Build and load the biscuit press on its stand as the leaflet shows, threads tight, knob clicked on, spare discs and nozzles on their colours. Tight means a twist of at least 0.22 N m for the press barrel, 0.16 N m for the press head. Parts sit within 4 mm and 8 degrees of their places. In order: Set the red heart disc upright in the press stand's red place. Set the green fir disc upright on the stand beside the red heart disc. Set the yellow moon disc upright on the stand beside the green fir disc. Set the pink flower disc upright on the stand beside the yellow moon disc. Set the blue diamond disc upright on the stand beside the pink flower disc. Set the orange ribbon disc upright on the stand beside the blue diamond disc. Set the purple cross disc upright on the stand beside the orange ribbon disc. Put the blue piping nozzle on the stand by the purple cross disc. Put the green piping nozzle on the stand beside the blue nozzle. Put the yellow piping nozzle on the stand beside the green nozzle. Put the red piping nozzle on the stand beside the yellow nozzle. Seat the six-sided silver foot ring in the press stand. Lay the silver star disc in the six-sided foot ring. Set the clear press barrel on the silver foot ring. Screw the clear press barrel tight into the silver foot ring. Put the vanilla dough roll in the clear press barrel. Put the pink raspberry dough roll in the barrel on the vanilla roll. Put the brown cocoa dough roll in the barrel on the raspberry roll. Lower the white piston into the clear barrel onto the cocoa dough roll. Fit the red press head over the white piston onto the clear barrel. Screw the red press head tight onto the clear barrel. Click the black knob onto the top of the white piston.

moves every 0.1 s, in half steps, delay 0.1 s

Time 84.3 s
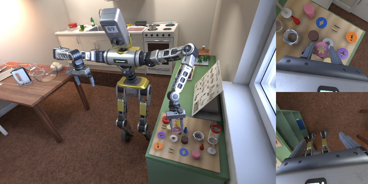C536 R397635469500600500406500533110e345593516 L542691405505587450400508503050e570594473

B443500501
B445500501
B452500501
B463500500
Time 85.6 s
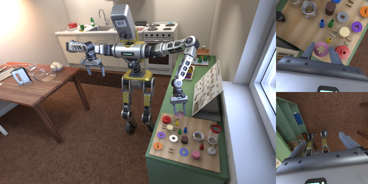C536 R407634499500600500405500532110e356593548 L553691436505586450400508502050e582594506

L512500537510502495500
L523500563515504492500
L531502586520508487500
L535502602525510486500
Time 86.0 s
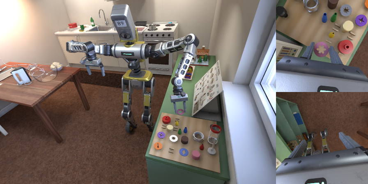C536 R408634499500600500405500532110e356593548 L556691444508589456401511505050e581589508

L537502609527508485500e466434511
L539502609528508483500e462440508
L539502609528510483500e463450506
L539502611529508486500
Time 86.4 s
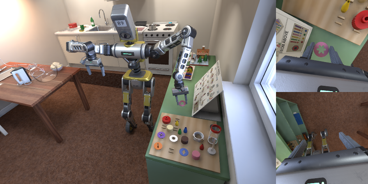C536 R408634499500600500405500532110e356592548 L564691466516595472403520514050e575576512

L540500612529508486500e478468510
L540500612531508488500e499482525
L540500614532506491500e503486526
L539500611532504491500
